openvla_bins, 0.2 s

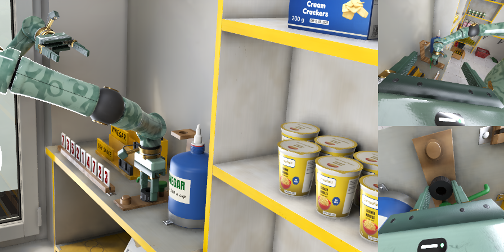R -122 205 1725, -5 96 28, -55 -26 80, 50. L -379 -229 1827, 72 47 -51, -66 23 -72, 110. Base. Camera 1539, 5 -96 -28

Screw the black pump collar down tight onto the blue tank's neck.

127 126 127 128 128 128 98 128 128 128 128 128 128 255 128 128 128
